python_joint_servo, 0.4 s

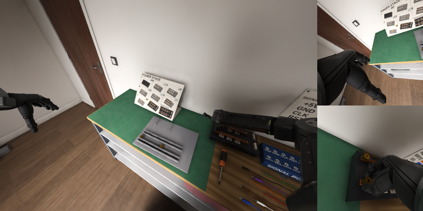R joints 83 62 -115 90 46 -68 113, 519 -451 84, 0 0 -100, 43 -90 0, 13, tips 12 25 104, 20 49 105, 5 51 105, -8 33 49, -18 34 44. L joints 152 85 -126 127 86 -80 42, 425 331 404, 0 0 -100, -100 0 0, 81, tips 13 10 103, 18 -89 104, 3 -90 105, -11 -90 102, -24 -88 86. Torso joints 836. Base. Camera 137 -11 664, 75 -10 -65, -13 -99 0
right.servo_j([1.449, 1.086, -2.001, 1.577, 0.803, -1.193, 1.966])
right.gripper.move(0.013)
right.move_thumb(0.012, 0.025, 0.104)
right.move_index(0.020, 0.049, 0.105)
right.move_middle(0.005, 0.051, 0.105)
right.move_ring(-0.008, 0.033, 0.049)
right.move_little(-0.018, 0.034, 0.044)
left.servo_j([2.660, 1.479, -2.194, 2.217, 1.492, -1.403, 0.731])
left.gripper.move(0.081)
left.move_thumb(0.013, 0.010, 0.103)
left.move_index(0.018, -0.089, 0.104)
left.move_middle(0.003, -0.090, 0.105)
left.move_ring(-0.011, -0.090, 0.102)
left.move_little(-0.024, -0.088, 0.086)
torso.move(0.836)
base.move(0.000, 0.000, 0.000)

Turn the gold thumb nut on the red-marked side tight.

right.servo_j([1.581, 0.778, -2.274, 1.218, 1.373, -1.400, 2.442])
right.gripper.move(0.000)
right.move_thumb(0.014, 0.036, 0.101)
right.move_index(0.019, 0.043, 0.103)
right.move_middle(0.004, 0.044, 0.102)
right.move_ring(-0.008, 0.034, 0.048)
right.move_little(-0.018, 0.035, 0.044)
left.servo_j([2.660, 1.480, -2.193, 2.216, 1.493, -1.403, 0.731])
